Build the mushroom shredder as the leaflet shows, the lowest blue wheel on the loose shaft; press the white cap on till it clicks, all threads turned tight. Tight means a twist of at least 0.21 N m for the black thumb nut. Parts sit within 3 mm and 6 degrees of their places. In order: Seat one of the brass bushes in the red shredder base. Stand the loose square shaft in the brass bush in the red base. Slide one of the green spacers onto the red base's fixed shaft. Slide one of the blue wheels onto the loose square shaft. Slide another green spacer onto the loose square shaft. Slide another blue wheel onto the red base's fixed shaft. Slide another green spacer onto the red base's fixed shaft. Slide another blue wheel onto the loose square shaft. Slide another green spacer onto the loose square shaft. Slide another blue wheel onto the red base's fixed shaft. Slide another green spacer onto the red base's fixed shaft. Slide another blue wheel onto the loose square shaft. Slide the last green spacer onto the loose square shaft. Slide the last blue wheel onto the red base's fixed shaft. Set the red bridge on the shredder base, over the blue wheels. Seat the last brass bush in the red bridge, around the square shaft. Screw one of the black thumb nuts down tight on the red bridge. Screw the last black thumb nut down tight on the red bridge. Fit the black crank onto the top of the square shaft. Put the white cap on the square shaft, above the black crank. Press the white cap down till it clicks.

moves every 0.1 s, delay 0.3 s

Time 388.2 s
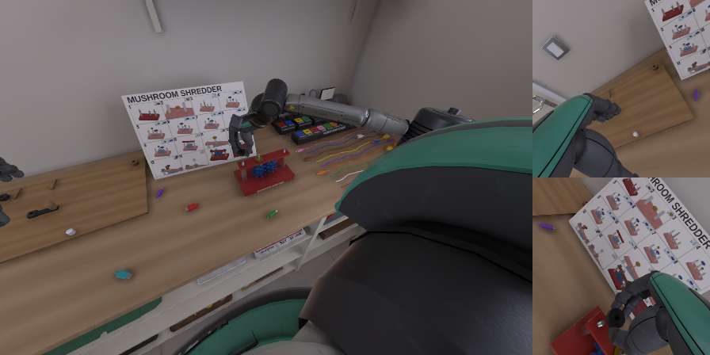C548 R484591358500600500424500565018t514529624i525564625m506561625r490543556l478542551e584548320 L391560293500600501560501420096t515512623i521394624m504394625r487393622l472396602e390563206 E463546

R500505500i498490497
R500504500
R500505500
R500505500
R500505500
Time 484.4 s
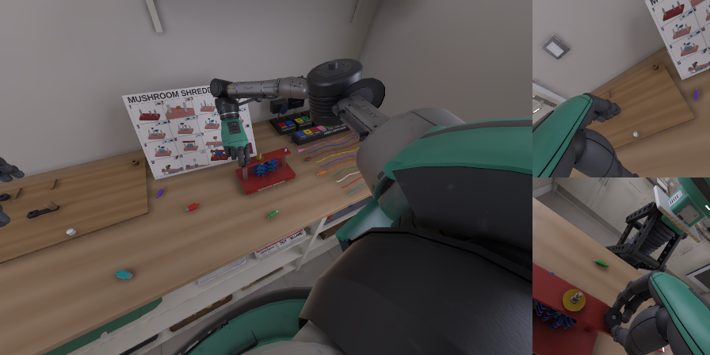C548 R484603359499600499533499406011t511533623i522565625m505554621r490543556l478542551e534534333 L391561293500600501560500420096t515512623i521394624m504394625r487393622l472396602e390563206 E463546

R508497501500505500500
R508497501500505499500
R508497501500506499500
R508497501500508499500
R508497500500511500500t517532483i497479492m500500501
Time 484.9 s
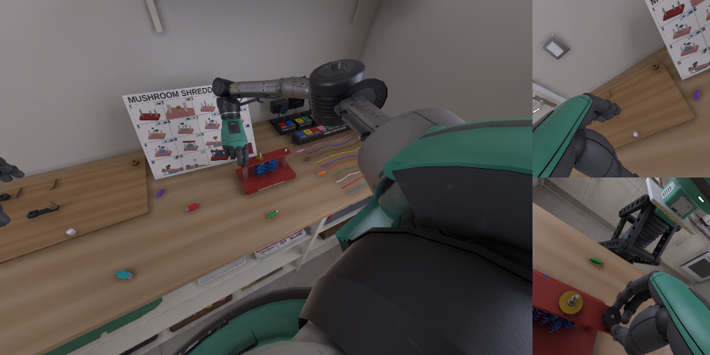C548 R483602359499600499526500403010t512534623i523565625m505553620r490543556l478542551e536534333 L391561293500600501560500420096t515512623i521394624m504394625r487393622l472396602e390563206 E463546

R508497500501510500500t507530485i498483494m500496497
R509497500500507499500
R508497500500505499500
R507499501500505499500t512528488i498480494m500493498
R506501502501505500500t511523490
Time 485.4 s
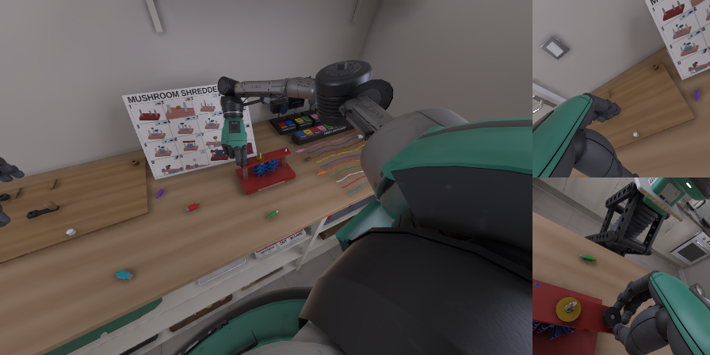C548 R483602359499600499512500401005t508538621i522564625m505552620r490543556l478542551e538534333 L391561293500600501560500420096t515512623i521394624m504394625r487393622l472396602e390563206 E463546

R506501502500505499500i498481493m500490496
R506502503500508499500t512525488i498480492m499487495
R506502503500510499500
R506502503500507499500t512524488
Rt512522490i496482493m503488495
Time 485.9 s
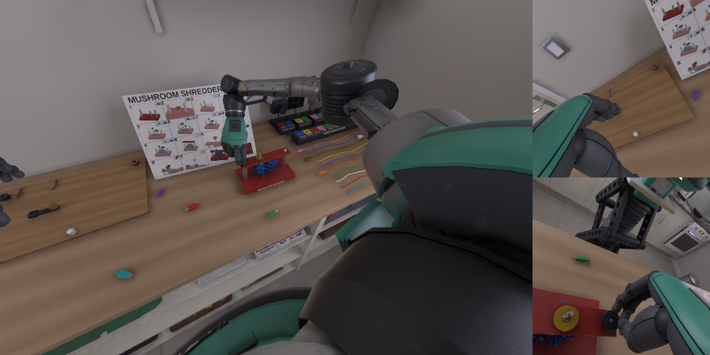C548 R483601359499600500503500400000t507545619i523561625m506554622r490543556l478542551e540534334 L391560293500600501560501420096t515512623i521394624m504394625r487393622l472396602e390563207 E463546

Rt511519492i496483494m504490496
Rt511516494i497485495m502491496
R506503503t511514495
R507505505500498499500t510503499i498491497m499497498r500499502l500499501
R508507506500494498500t509486504i499502499m501509500r500498506l501498505
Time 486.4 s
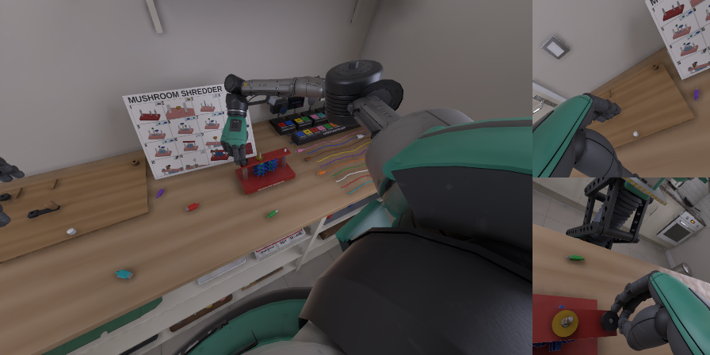C548 R483601359499600500494500400000t507548619i524561626m507554624r490543556l478542551e543534334 L391560293500600501560501420096t515512623i521394624m504394625r487393622l472396602e390563207 E463546

R508508505500492498500t507474506i500509500m501516501r500497507l500499506
R508507505500488498500t508470506i500510499m501518501r500499507l501499507
R508507504501473499500t510467507m500510501
R508508504501456499500t513466506i499503500m500503500r500500502
R506509502501448498500t516469504r500500502
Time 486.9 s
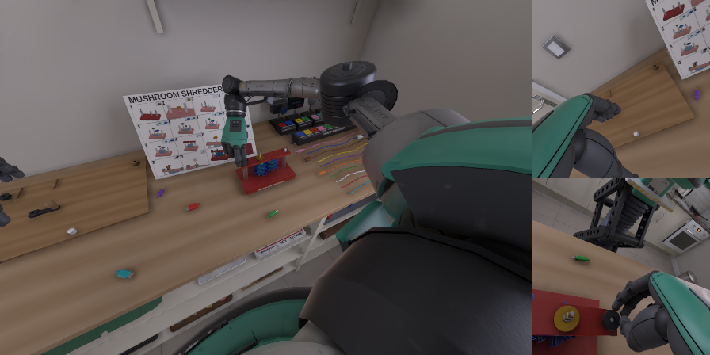C548 R484602360499600499504499400005t506546618i524567626m506566625r490540562l478540556e540534335 L391560293500600501560501420096t515512623i521394624m504394625r487393622l472396602e390563207 E463546

R502503500501446499500t506492501r500500501e484489498
R500498498501446499500t498507500
R501498497501446499500t495512500
R502499498501446499500t496509500i501498500
R503499501501446499500t498505500i501497499
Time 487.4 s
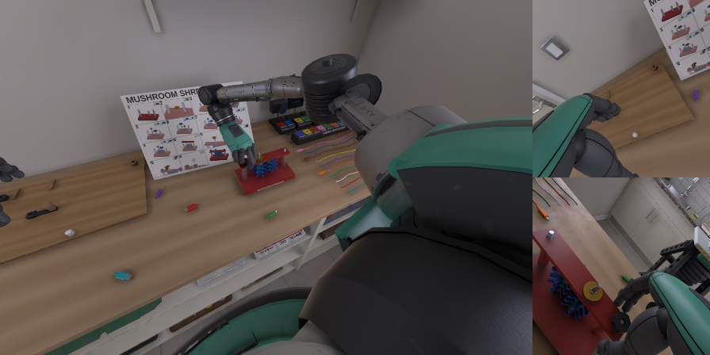C548 R486604360500600500578500437047t520510625i523573626m506572625r490540566l479540559e531532332 L391560293500600500560500420096t515512623i521394624m504394625r487393622l472396602e390563206 E463546

R503500505501446500500t500510498i502492498m500495499r500500499
R502499508502446500500t501522494i502485497m500489497r500500497l500500497e525482500 Le500501500
R501499511502445500500t502528491i503482496m499486495e529482499
R499501511501444501500t501518494i503487497m500492497r500500497
R495502510501444501500t499482505i505505501m501509503r500500502l500500502e544497497
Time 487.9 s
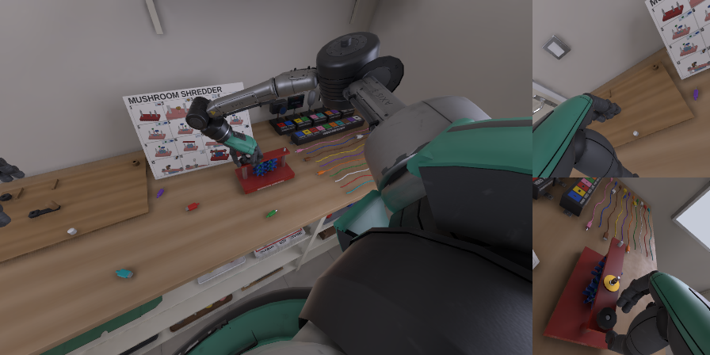C548 R487603358500600499595500531030t516526624i519573625m506569624r490540565l479540559e536525335 L391560293500600501560501420096t515512623i521394624m504394625r487393622l472396602e389563208 E463546

R498503505500449499500t498475507i503512503r500500502l500499502e547504495
R499502500500468500500t501471507m500510503l500500502e532506496 Le500498499
R499502497501488501500t503475504r500500502l500500501
Rt501494501
R500501499500500500500t500503500r500500501
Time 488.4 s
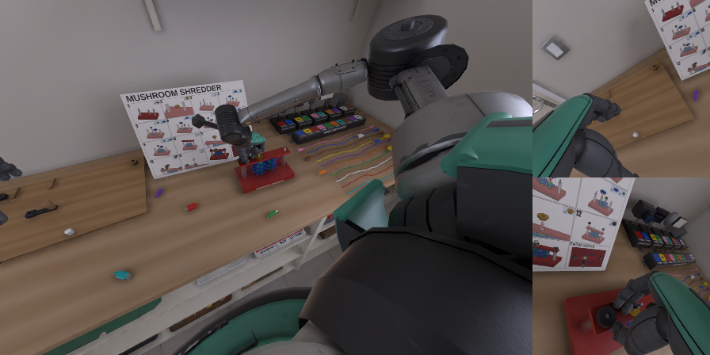C548 R488602359500600500529500596025t514530623i523570625m507569625r490540565l479539559e557519331 L391560293500600500560500420096t515512623i521394624m504394625r487393622l472396602e390563206 E463546

hold
Rt500500499i500504500m500504500
R499499501499500500500t500497500m500505501
R497498502i500505501m500506501
R495498502499500500500
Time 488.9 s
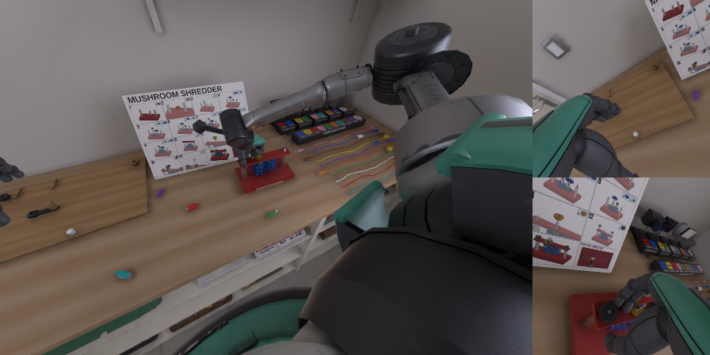C548 R487603359500600501524499597036t515521625i524572625m506572625r490540566l478539559e560521331 L391560293500600501560500420096t515512623i521394624m504394625r487393622l472396602e390563206 E463546

R494499502i500501500m500500499
R493500502m500499500
R494500502i500499500m500499500
R496499501
hold
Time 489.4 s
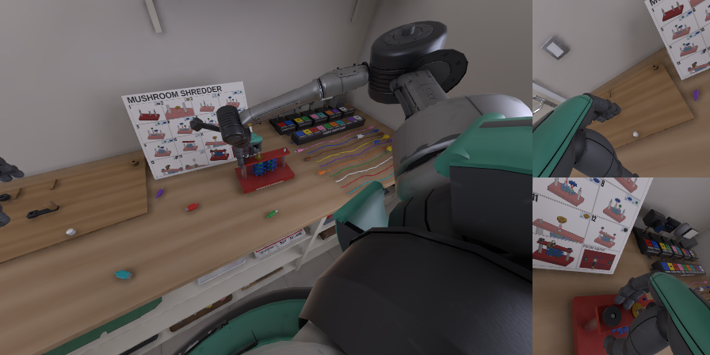C548 R485602360500600500524501597045t515517625i524577626m506577625r490540566l478539559e558521332 L391560293500600501560501420096t515512623i521394624m504394625r487393622l472396602e390563206 E463546

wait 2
Rt500506500i500493500m500494500
Rt500512500i500488500m500488500
Rt500512500i500487500m500488500
Rt500512500i500487500m500487500
Rt500505500i500498500m500494500
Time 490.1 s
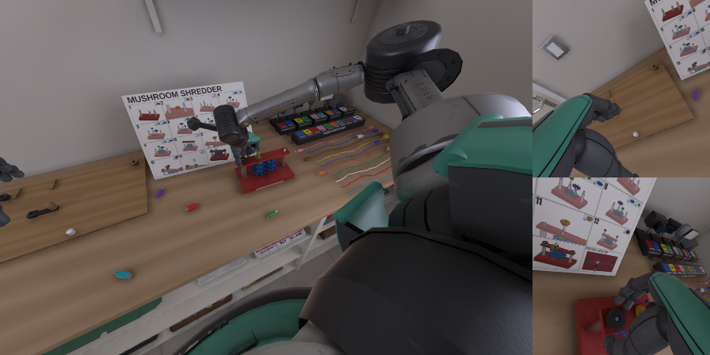C548 R483602360500600500524501597041t515518625i524574626m506575626r490540566l478539559e556521332 L391560293500600501560501420096t515512623i521394624m504394625r487393622l472396602e390563206 E463546

Rt501507498i499494498m500497498
Rt502523492i497487495m500491495r500500498l501500498
Rt503529489i497483494m499488494r500500497
Rm499488494r500500497l501500497
Rt504528489i497482493m499487494r500500497
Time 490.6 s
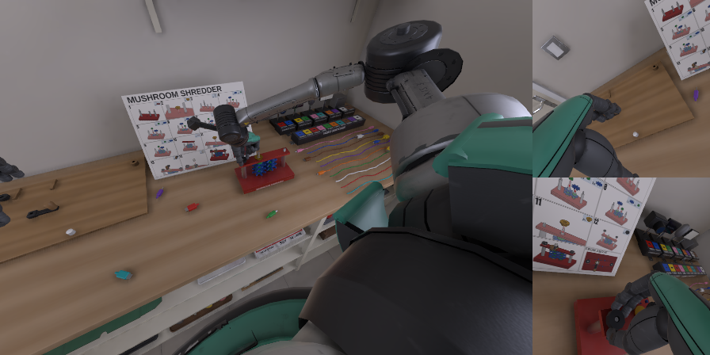C548 R484602360500600500524500597021t515528625i524564626m506563626r490540566l478539559e556521332 L391560293500600501560501420096t515512623i521394624m504394625r487393622l472396602e390563206 E463546

Rr500500497l500500498
Rm500488495r500500497l500500498
hold
Ri498482494r500500497l500501498
hold
R500499500500503500500t505528489i497482494r500501498l500501498
R500499500500508500500
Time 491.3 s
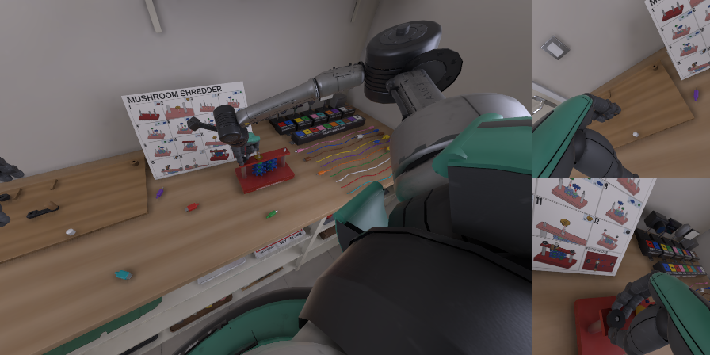C548 R484602360500600500524500597018t514529624i524564626m505562625r491540560l479539554e556521332 L391560293500600501560501420096t515512623i521394624m504394625r487393622l472396602e390563206 E463546

R500500500500512500500
R500500500500513500500t506530488i496481493m500488495r499501499l500501499
R500499499499513500500t508533486i496479492m500486494
R500499499499513500500t509537483i496478491m500484492l500501499
R501500499500510500500t509538482i496477491m500482491r500501499
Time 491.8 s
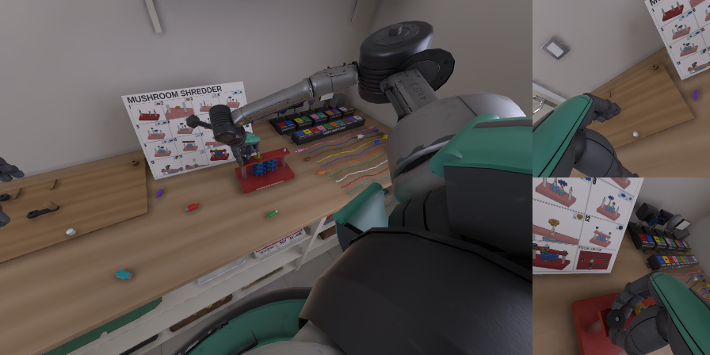C548 R484602360500600500536500593018t512529624i525563626m505562625r491541558l479541552e554521332 L391560293500600501560501420096t515512623i521394624m504394625r487393622l472396602e390563206 E463546

hold
Rr500502499
hold
hold
R500499499499506500500t511538482m497481491
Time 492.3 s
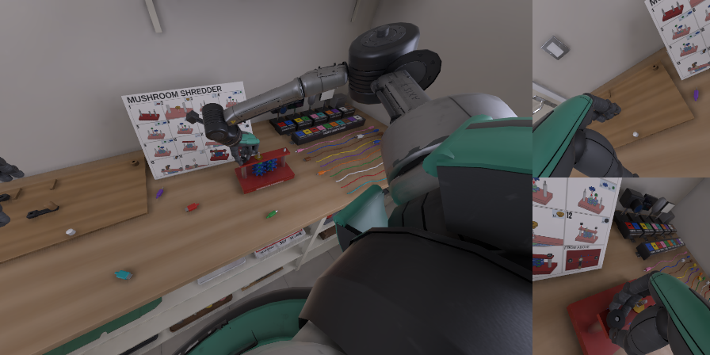C548 R484602360500600500551500586017t513530624i527561626m508563625r490542556l478542551e550522333 L391560293500600501560501420096t515512623i521394624m504394625r487393622l472396602e390563206 E463546

R500499499499511500500
R500500499500513500500
R500499499500513500500t512538482i492478491
R500499498500513500500
R500500498500512500500t515538481i494477490
R500499499500500500500
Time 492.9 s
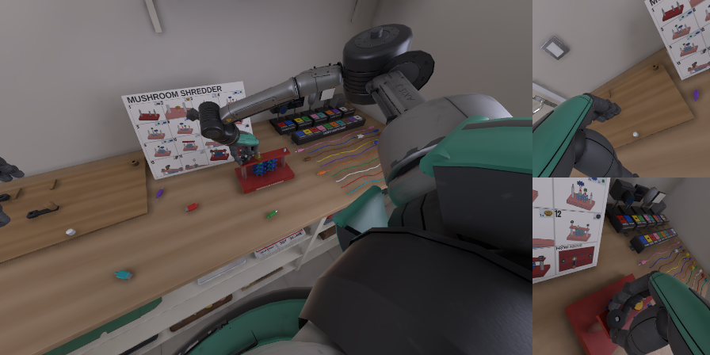C548 R484602360500600499561501579017t511530624i528561626m507563625r490543556l478542551e547522333 L391560293500600501560500420096t515512623i521394624m504394625r487393622l472396602e390563206 E463546

hold
Rt513538482i489476489m499485493
Rt512538481i487475488m499487493
hold
R499500500500500500500i497473489m500488494
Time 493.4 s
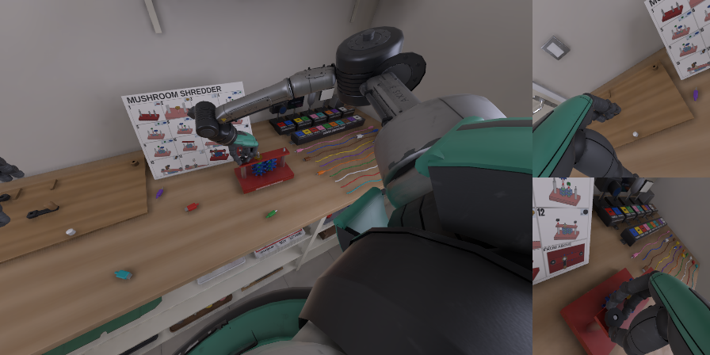C548 R484602360500600500568500573014t515531624i533560626m506559624r490543556l478542551e544523334 L391560293500600501560501420096t515512623i521394624m504394625r487393622l472396602e389563207 E463546

hold
R499500501
Rt511538481i492472487
Ri490471486m499491495
hold
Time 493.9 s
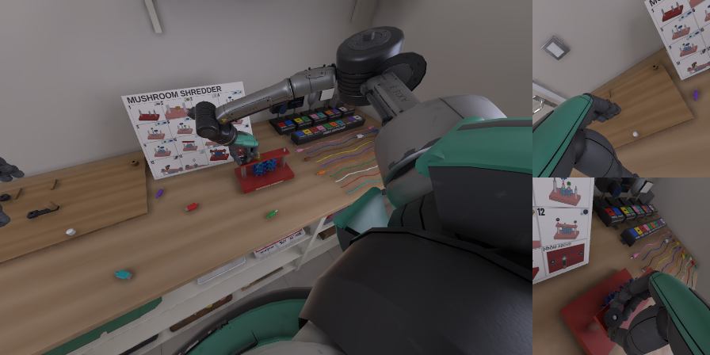C548 R484602360501600500568500573015t516530624i528564627m506557624r490543556l478542551e544523334 L391560293500600501560501420096t515512623i521394624m504394625r487393622l472396602e389563207 E463546

Ri496472488m500492496
hold
R497500502t507522492i498483494m500496498
R496499504501500501500t500502500i507497500m499499500
R495499505t499498500i507500500m499501500
